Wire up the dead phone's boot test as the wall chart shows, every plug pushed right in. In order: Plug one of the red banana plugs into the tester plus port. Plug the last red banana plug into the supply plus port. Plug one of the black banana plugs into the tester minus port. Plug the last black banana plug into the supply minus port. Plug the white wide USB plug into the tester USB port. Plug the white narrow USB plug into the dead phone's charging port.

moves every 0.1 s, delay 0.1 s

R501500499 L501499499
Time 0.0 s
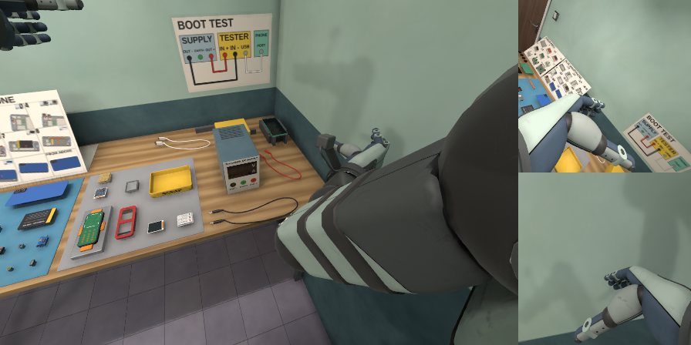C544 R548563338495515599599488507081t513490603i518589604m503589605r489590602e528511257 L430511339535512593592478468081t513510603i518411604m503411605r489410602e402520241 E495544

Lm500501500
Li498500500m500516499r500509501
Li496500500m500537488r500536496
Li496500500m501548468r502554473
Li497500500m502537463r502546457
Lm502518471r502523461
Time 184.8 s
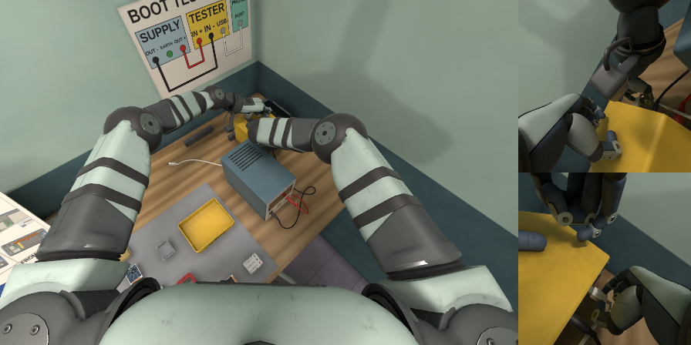C560 R520658375490595531576487563004t513526590i515548592m505538553r492536547e536573306 L503641384526595518409530471015t514480590i514441591m505464563r491466555e445574311 E501560

R496499502 Lt501501501
R496499502
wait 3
Lt501501501
hold
hold
R497499500
R498499499
R500499498500498500500
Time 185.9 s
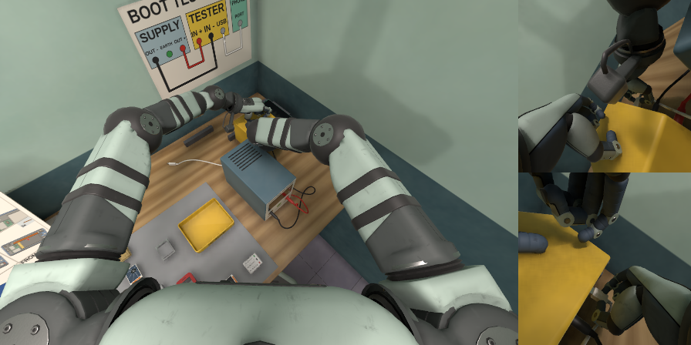C560 R520658376490595531576487563004t512527590i515548592m505538553r492536547e535574306 L503641384526595518409530471015t514480590i514441591m505464563r491466555e445574311 E501560

R501499497
R502499497500498500500
R503500497 Lt500502501
hold
hold
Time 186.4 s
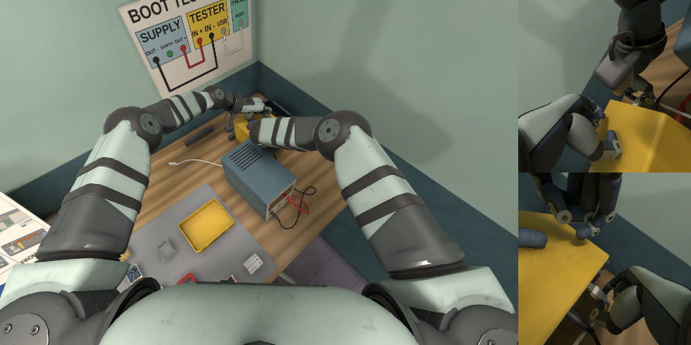C561 R521658375489595531575487565004t515526590i515548592m505538553r492536547e538572306 L503641384526595518409530471014t514479591i514441591m505464563r491466555e445574311 E501560

hold
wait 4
R501500499
R501501499499500500500
R501501499498500499500
R501502500498500499500 Lt500503501
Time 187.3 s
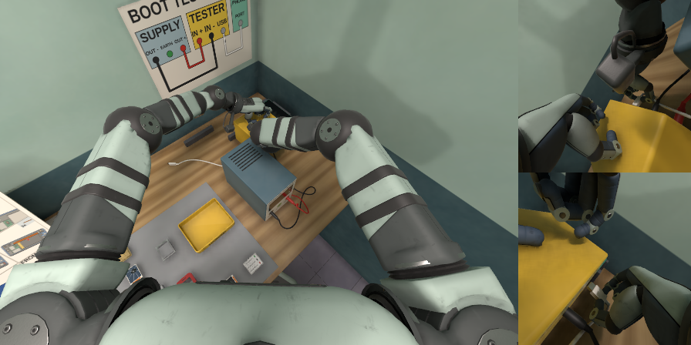C561 R521658374489595530575488565004t515526590i515548592m505538553r492536547e538572306 L503641384526595518409530471015t514480591i514441591m505464563r491466555e445574311 E501560

R501502500498500499500
R501501499498500499500
R501500499
hold
Lt500502500
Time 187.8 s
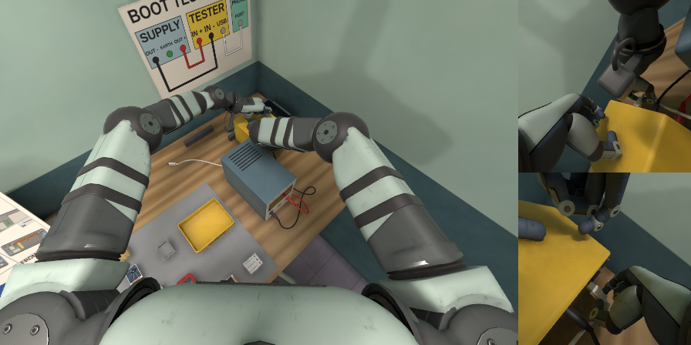C561 R521659374491596527574489566004t515526590i515548592m505538553r492536547e537573306 L503641384526595518409530471015t514480591i514441591m505464563r491466555e445574311 E501560

hold
hold
Lt500501500
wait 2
R500499500
R499499500
R498499501
R498500501
R498500501
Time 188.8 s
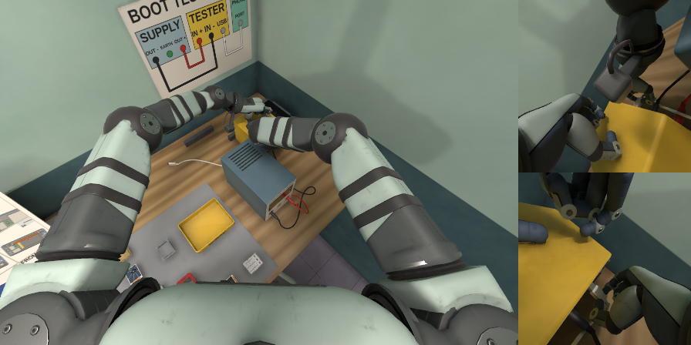C561 R521659375491596527574489566004t515526590i515548592m505538553r492536547e536573306 L503641384526595518409530471015t514480590i514441591m505464563r491466555e445574311 E501560

R498499502501500500500 Lt501502500
R499498501502500501500
R499498501503500503500t501516493
R499498501504500503500
R499498501504500503500
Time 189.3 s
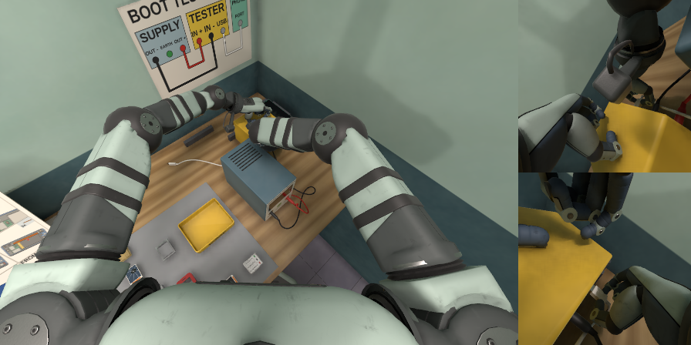C561 R520659376489595530575488565004t514526590i515548592m505538553r492536547e536573306 L503641384526595518409530471016t514481589i514441591m505464563r491466555e445574311 E501560

R498498500503500503500
R498498500
R498499500501500501500
hold
Lt501502500
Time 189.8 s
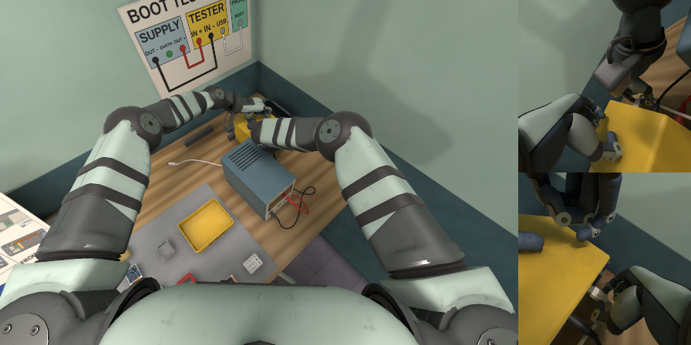C561 R520659376486593533575488565004t513526590i515548592m505538553r492536547e538572306 L503641384526595518409530471016t514481589i514441591m505464563r491466555e445574311 E501560

hold
Lt501502501
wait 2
R497499500t505522488i505479483
R496499501t506523487i506478481
R494498503t506524486i506477481 Lt501502500
R492498504 Lt501502500
R490497505
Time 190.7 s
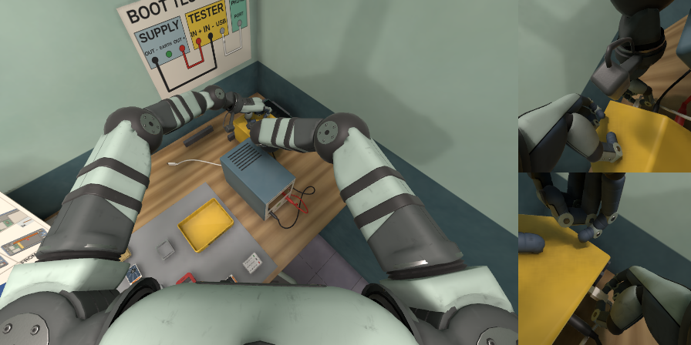C560 R519659377487594533576488564004t512527590i515548592m505538553r492536547e536573306 L503641384526595518409530471017t513482590i514441591m505464563r491466555e444574311 E501560

R489496506
R489497505
R489497505 Lt502501500
hold
hold
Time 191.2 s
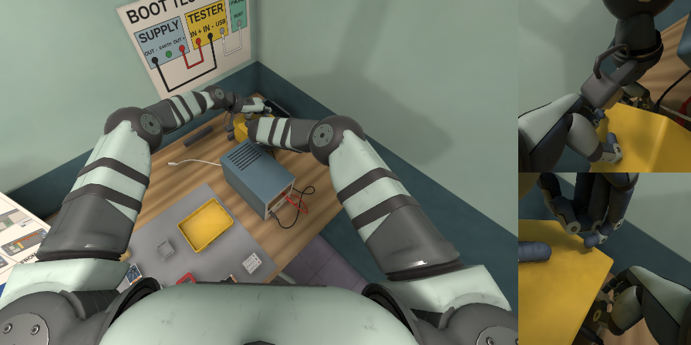C560 R518658378487594533576488564003t510528589i515549593m505538553r492536547e534574306 L502641384525595518409530471017t513483589i514441591m505464563r491466555e444574311 E501560

hold
hold
R490498502 Lt502502500
hold
R489498501
R488497501 Lt503502501
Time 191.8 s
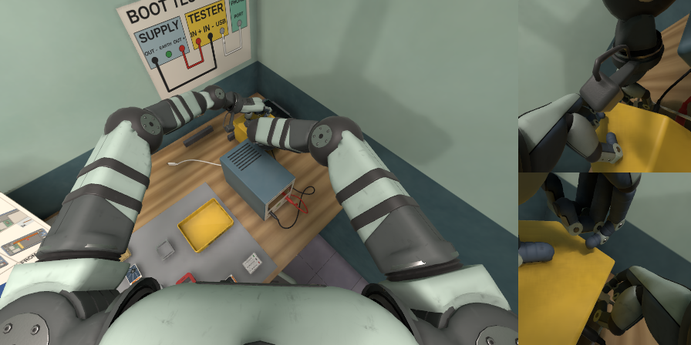C560 R517658378487594533576488564003t510528589i515549593m505538553r492536547e534574305 L503641384526595518409530471018t513483589i514441591m505464563r491466555e444574311 E501560

hold
Lt504502500
hold
Lt503502500
Lt504502500
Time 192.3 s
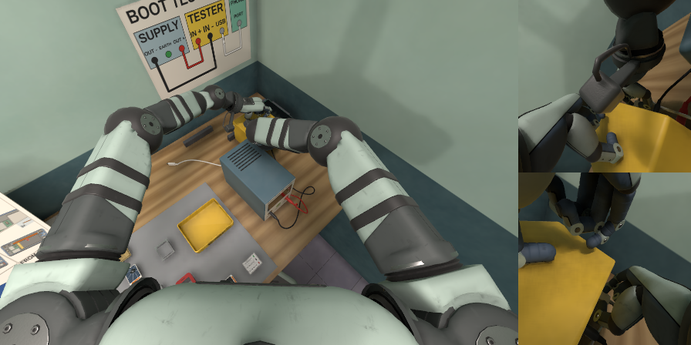C561 R517658378487594533576488564003t510528589i515549593m505538553r492536547e533574305 L502641384526595518409530471018t514483589i514441591m505464563r491466555e444574311 E501560

Lt504502501
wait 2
Lt504502500
hold
R491498501
R493498500 Lt504503500
R497499499 Lt504503501
R500499498 Lt504504501
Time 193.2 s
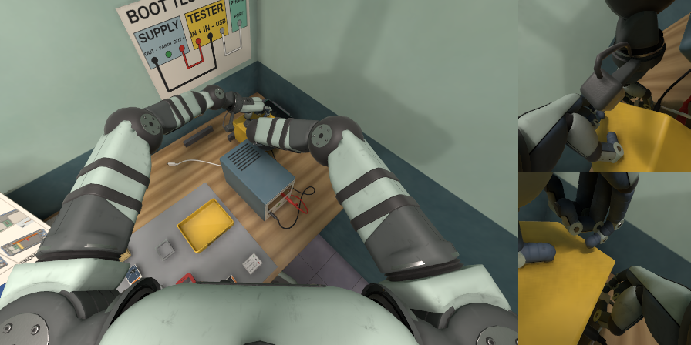C561 R517658377487593533576488564003t510528589i515549593m505538553r492536547e534574305 L503641384526595518409530471018t515483589i514441591m505464563r491466555e444574311 E501560

R502499498t507522486
R503499498
Lt503505500
Lt503506500
hold
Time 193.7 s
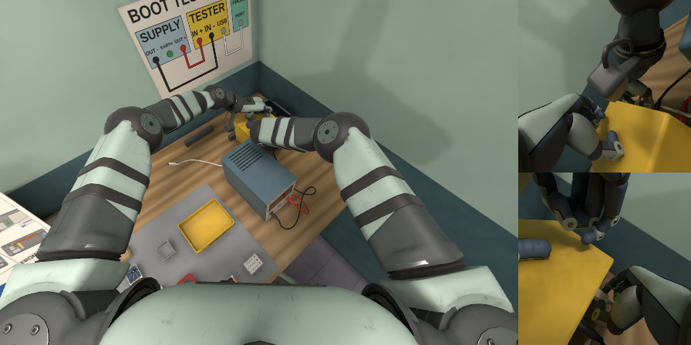C561 R519658377486593533575488565003t512527590i515548593m505538553r492536547e537573305 L503640384526595518409530471017t516482589i514441591m505464563r491466555e445574310 E501560

Lt503507501
Lt503507501
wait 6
Rt504523485i506477481
hold
hold
hold
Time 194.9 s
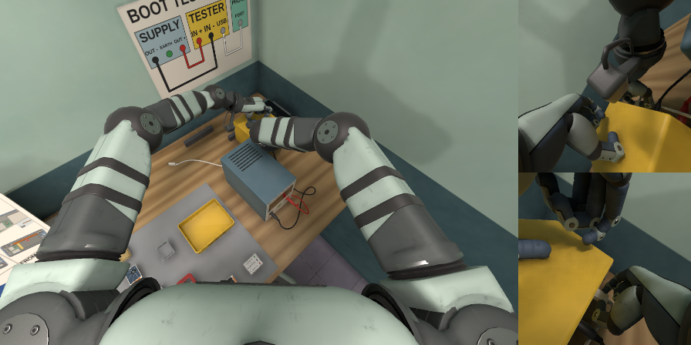C561 R519658377486593533575488565003t512527590i515548593m505538553r492536547e537573305 L503640384526595518409530471018t516483590i514441591m505464563r491466555e445574310 E501560

hold
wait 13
R501499499
R500499499
R498499500
R496499501 Lt503506500
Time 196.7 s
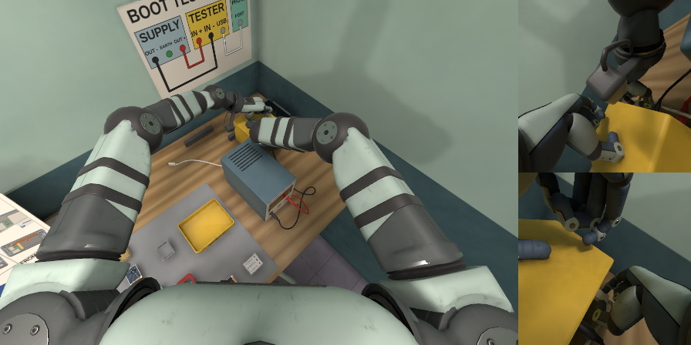C561 R519658377486593533575488565003t511527590i515548593m505538553r492536547e537573305 L503640384526595518409530471018t515483590i514441591m505464563r491466555e445574310 E501560

R494498501
R493498502
R492498502
R492498502 L497506496
hold
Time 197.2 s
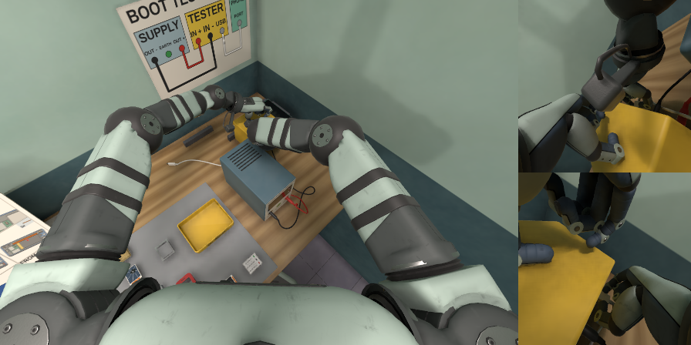C561 R518658378487593533576488564003t509528589i515549593m505538553r492536547e534574305 L503640384526595518409530471019t515485590i514441591m505464563r491466555e445574311 E501560

hold
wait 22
R493499501
R495499501
R497499500
R499499499
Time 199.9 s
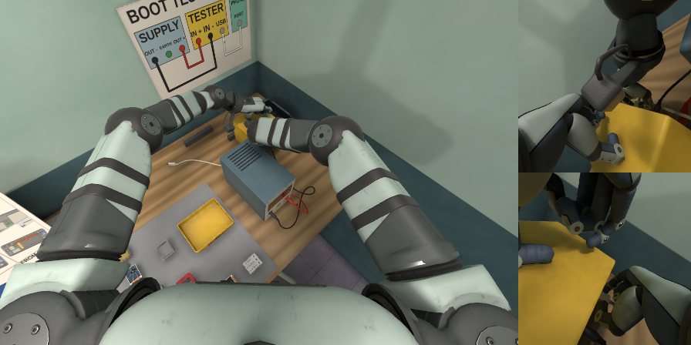C561 R518658378487593533576488564002t509528589i515549593m505538553r492536547e534574305 L503640384526595518409530471019t515484590i514441591m505464563r491466555e445574311 E501560

R500499499
R501499499
hold
R500499499
hold
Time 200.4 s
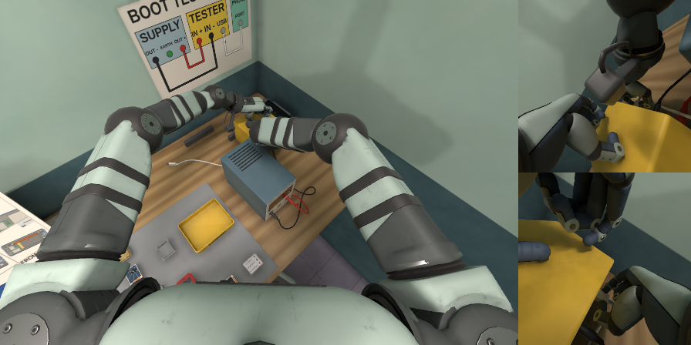C561 R519658377486593533575488565003t510528589i515548593m505538553r492536547e536573305 L503640384526595518409530471019t516484590i514441591m505464563r491466555e445574311 E501560

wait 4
R501499499500500501500t505519488i505479484
R501499499499500502500t502509496i502490495
R501500499498500503500t500499500i500499500
R501500499497500503500i499500500
R501499499496500503500i499500499
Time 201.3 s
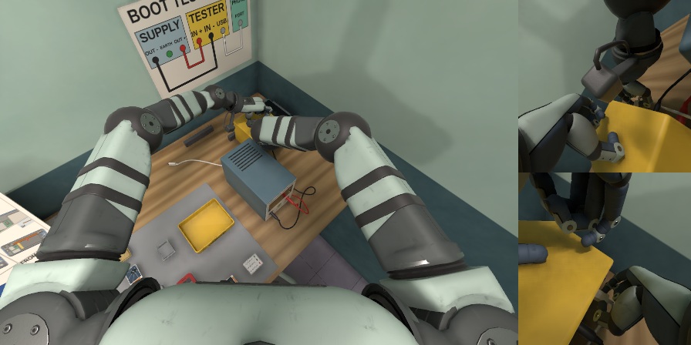C561 R519658377484593532576491565004t510527590i515549594m505538553r492536547e538572306 L503640384526595518409530471019t516484590i514441591m505464563r491466555e445574311 E501560

R502497499497500503500t500499499i500500499
R504492496498500502500t500498499i500502499
R507487492t501494501i500506499m500499502r500499502
R511484485t502491500i499511498m500500505r500499504
R514486480t503493501i499508499m500500505r500499504e522483502
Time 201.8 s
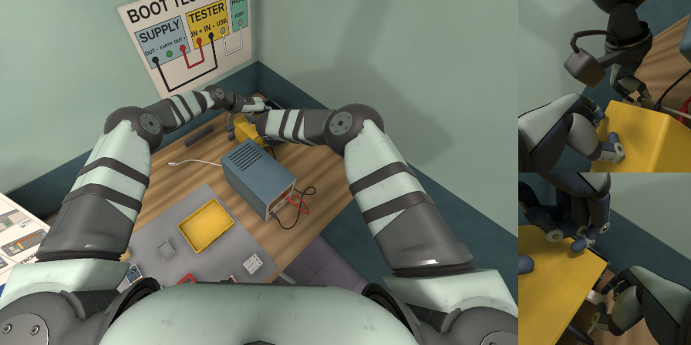C561 R520655376480594528576497565009t510524590i515552593m505538553r492536547e542568306 L503640384526595518409530471019t516484590i514441591m505464563r491466555e445574310 E501560

R514488482t502498500i499504499m500500505r500499505
R511491486t502502500m500500505r500499505
R505495492m500499504
hold
R500500499r500500501
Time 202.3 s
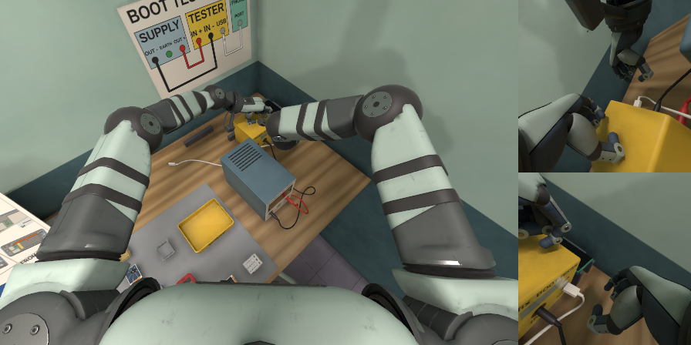C561 R526650368480594528576497565017t513519590i514560591m505537561r492534554e550560307 L503640384526595518409530471019t516484590i514441591m505464563r491466555e445574311 E501560

Rm500500501
hold
hold
hold
hold
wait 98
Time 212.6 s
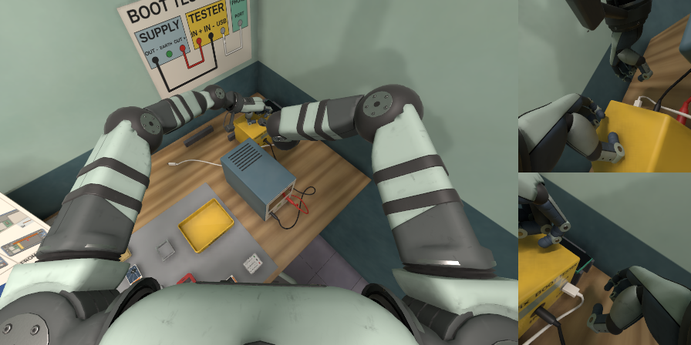C561 R526650368480594528576497565016t514520590i514560591m505537562r492534555e551560307 L503640384526595518409530471019t516484590i514441591m505464563r491466555e445574311 E501560

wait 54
R497497499499500502500 L498504496
R494495499498499505500t500503499i500497499m500500499 L498502496
R490490500497498509500t500501500i500499500m500500501 L499496497
R486486500496498513500m500500501 L499490497
R481482499494497517500t500499501m500500501 L497484497500499499500t500502500
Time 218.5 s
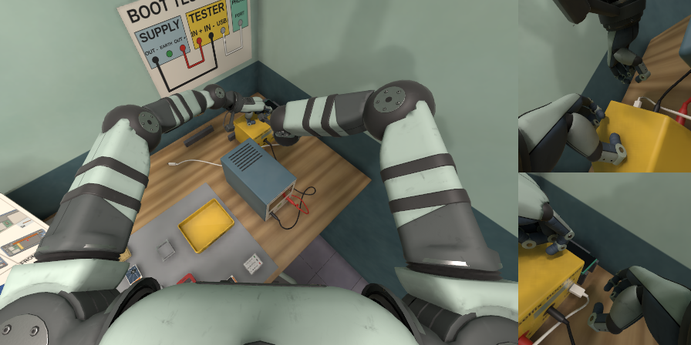C561 R523647368471593524575506566014t514521590i514558591m505537562r492534555e554558306 L503640383526595517409530471023t518488590i514441591m505464563r491466555e445573310 E501560

R477480499492496520500 L493482495499497500500t497494500
R473478500491495522500m500500499 L485484492498494499500t497492500
R470478500491494524500 L475489489496491499500
R468479501491494524500 L463498486494487498500t498496500
R467481501491493523500 L456504483493485498500t499498500e465484490
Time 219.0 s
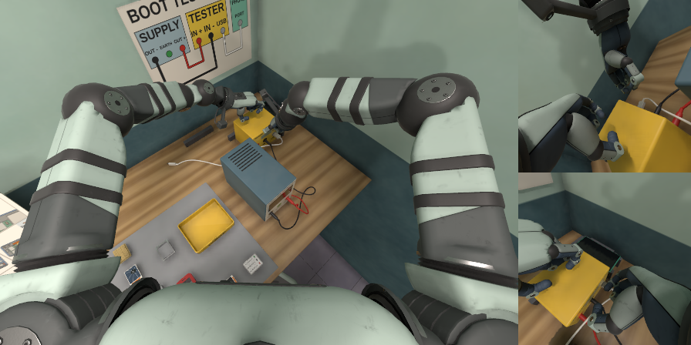C561 R508636368436577508559543568015t514520591i514559591m505537562r492534555e564554305 L495633380526595516413530460016t515481590i514441591m505464563r491466555e438561309 E501560

R466482502491493522500 L452508481492483498500
R466483502491494521500 L451509481492483498500
R470486502492495519500 L450510481492482497500
R476490501494496515500 L451510481492482497500
R484493500496497510500 L450510480492482498500
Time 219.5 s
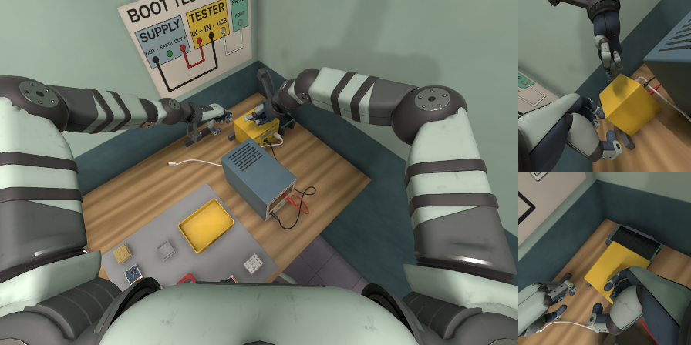C561 R490627369413548490531570564015t514520591i514559591m505537562r492534555e566560305 L469638371526596510433526431015t514480590i514441591m505464563r491466555e420553302 E501560

R490495500497498506500 L450510480491483498500
R496497499 L451510481491483498500
R499499499500500501500 L451510481492482498500
L451510481492482498500
L450510481492482498500
